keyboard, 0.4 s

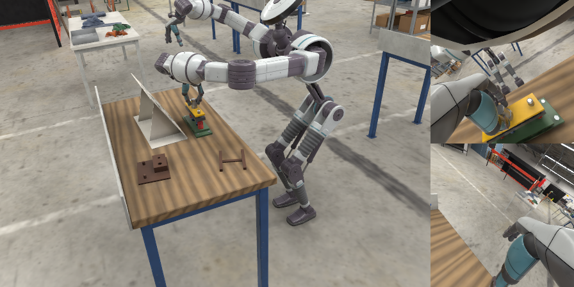R -302 561 2180, 0 100 -2, -64 1 77, 119, tips 21 -14 152, 30 130 154, 6 130 155. L -175 747 1675, 0 100 -1, -92 0 -39, 22, tips 22 -35 154, 34 -78 155, 8 -78 154. Base. Camera 894, -4 52 85, 100 8 0

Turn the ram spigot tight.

L> d1 s1 q44 z4 thumb -1 -1 0 middle 1 -1 0
